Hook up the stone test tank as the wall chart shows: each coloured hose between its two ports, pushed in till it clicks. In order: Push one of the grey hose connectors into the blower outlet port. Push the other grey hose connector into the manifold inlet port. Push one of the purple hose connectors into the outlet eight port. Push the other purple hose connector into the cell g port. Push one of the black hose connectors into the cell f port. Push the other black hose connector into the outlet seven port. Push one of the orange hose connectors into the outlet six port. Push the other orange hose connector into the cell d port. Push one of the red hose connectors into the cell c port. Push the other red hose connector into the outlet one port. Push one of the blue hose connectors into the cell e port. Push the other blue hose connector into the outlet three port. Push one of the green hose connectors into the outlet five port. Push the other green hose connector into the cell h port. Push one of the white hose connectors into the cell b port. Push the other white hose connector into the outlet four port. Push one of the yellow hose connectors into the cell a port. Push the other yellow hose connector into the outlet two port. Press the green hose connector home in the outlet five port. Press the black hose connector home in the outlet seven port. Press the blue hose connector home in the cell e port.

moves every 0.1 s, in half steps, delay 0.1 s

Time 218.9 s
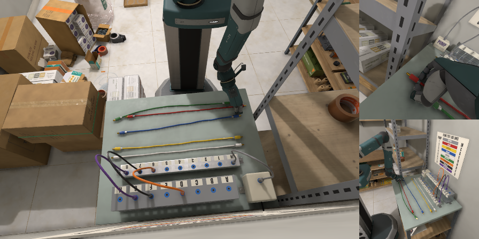C564 R562707365527596501519496402004t518533606i518561608m506543574e542571386

R499504498t500503500i501494499
Ri500495500
Ri500497500
Rt499501499i500497498m500500499
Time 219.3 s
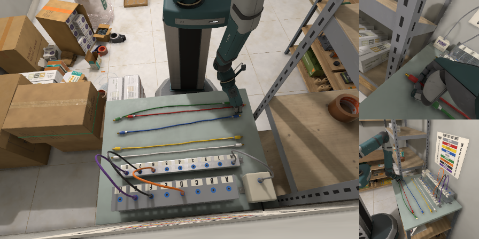C564 R561707365527596501519496402000t518535606i519556608m506543574e542571385

Rt500506496i501494495m500500497
Rt500510494i502490493
Rt501512495i503488494m500500497
Rt501508497i502491496m500500497
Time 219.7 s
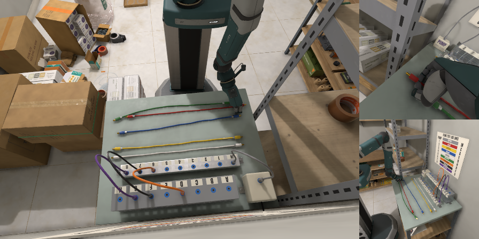C564 R561708365527596501519496402000t518536604i519555606m506543571e542571385

Rt500506498i501494498m500500497
Rt500508497i501492496m500500497
Rt500509496i501490495m500500497
R500496500t500511495i502489494m500500497
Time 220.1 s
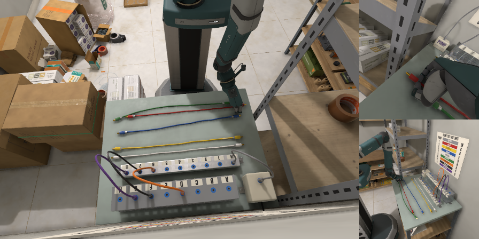C564 R561708365527596501519496402000t518536605i519554607m506544567e542571385

R500480500t501512494i503488493m500500497
R498464499t501511495i501490494m500500497
R495454497498500501500t500507497i500493497m500501498
R489448491495496504500t500505498i501495498m500501498
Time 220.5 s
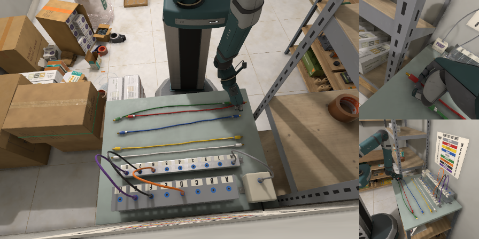C564 R561702365527596501519496402000t518536606i519553607m507544564e541567387

R479440477483484513500i501494497m500501499
R467432466471474523500t501506497
R457432458467474528500
R451438452467478528500t501507497
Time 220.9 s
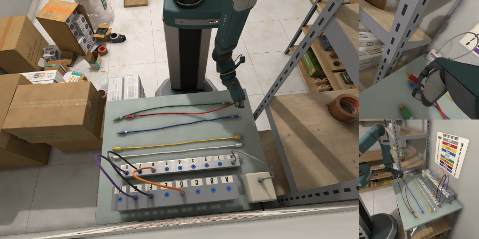C564 R555689359516598489532484407000t518536606i519554608m507545563e535556391

R448448449469480530500t501508496i502492495
R447460447470482532500t501510495i502491494
R447470447469480536500t501511495i502490494
R444474445466480539500t501512494i501489493
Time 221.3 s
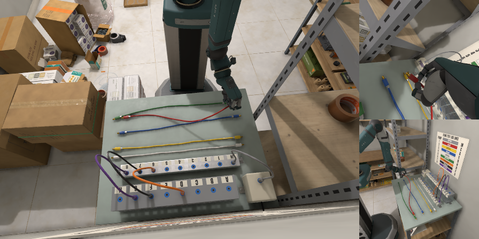C564 R544679348497595468551474418000t518536606i520554608m507545563e526548394

R439476441467482543500t501513493i501488492
R434478438467484545500i503488492
R431480435468486547500t501511495i502489494
R431480435470488546500t502512494i502488493
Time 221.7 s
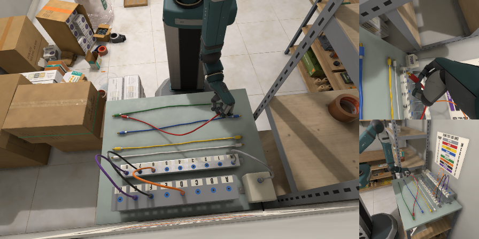C564 R530673334475579445569475432000t518537606i519554608m507545563e519548391

R433480436470490548500t501511495i502489494
R436482437473490550500t502512493i503488492
R445486439473490552500t502513493i503487492
R455488440477490548500
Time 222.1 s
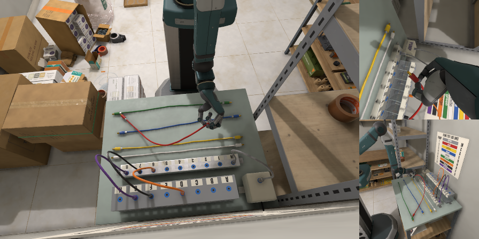C564 R516668320456553428581490442000t518537606i519554608m507545563e513552387

R463490438482494537500
R470492434488500522500t501512494i502488493
R477494430492502509500t502513493i503487492
R486496425494504502500
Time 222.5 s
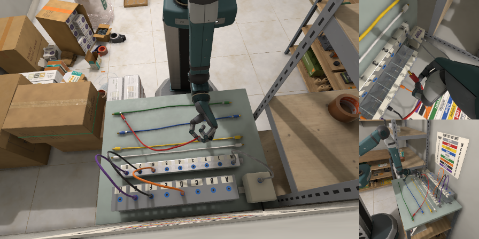C564 R509666306448533421584503445000t518537606i519553608m507545563e510557383

R496498422
R502500422498502499500
R505502424496500499500
R505502424
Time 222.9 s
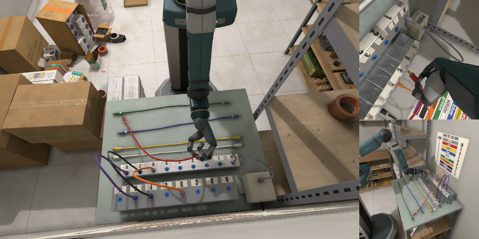C564 R507665289446531421583501444000t518537606i519553608m507545563e508562379

R503500426498500501500
R503500430
R504502434
R504504436499500498500
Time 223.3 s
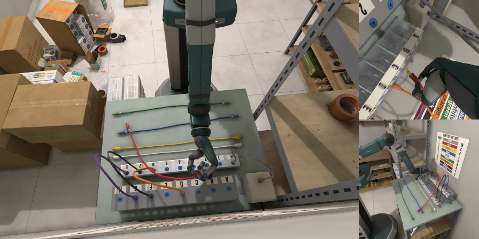C564 R507666273446529421582500443000t518537606i519553608m507545563e508570376

R505508444
R504512457
R504508478
hold
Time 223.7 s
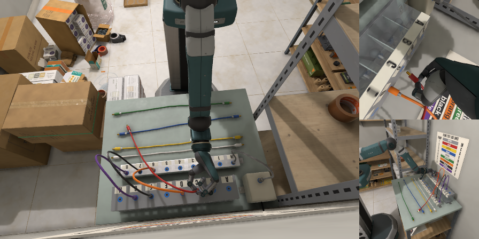C564 R507667262446529421582500443000t518537606i519553608m507545563e508578373

R502498501500500500500t501509495i502491494
Rt500506497i501493496
hold
hold
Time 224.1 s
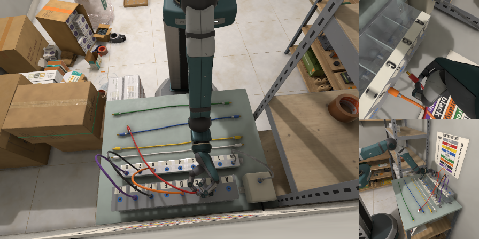C564 R507667262446529421582500443000t518536606i519554608m507545563e508578373

Rt501507497
hold
hold
R499510498
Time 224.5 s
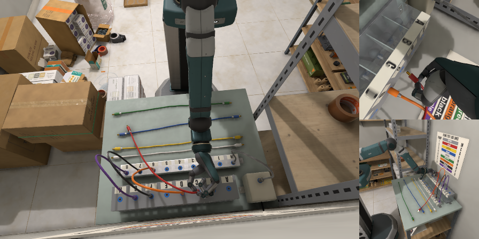C564 R507667262446529421582500443000t518536606i519554608m507545563e508578373

R498518494
R499520496
R502516501
R503510503
